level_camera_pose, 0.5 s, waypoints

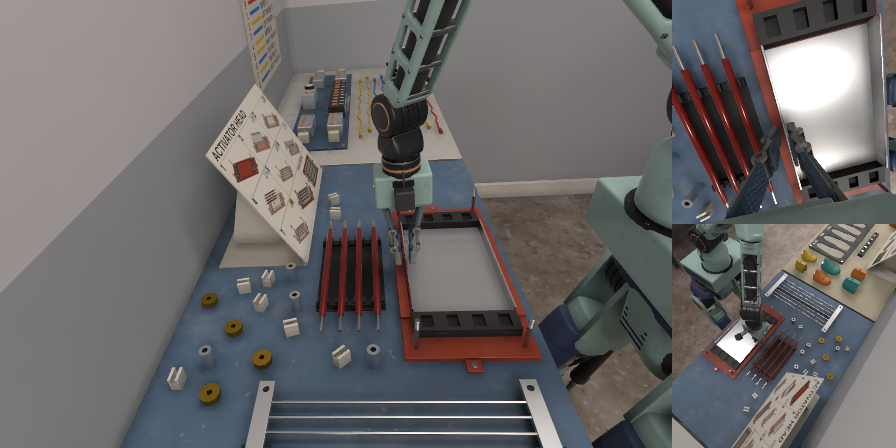R 92 509 614, 5 100 -1, 100 -5 -4, 14. Base. Camera 564, -5 57 82, 100 8 0
R523627403505600499600495496014 B500500500

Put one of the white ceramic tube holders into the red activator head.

R510623384510599487596493526023
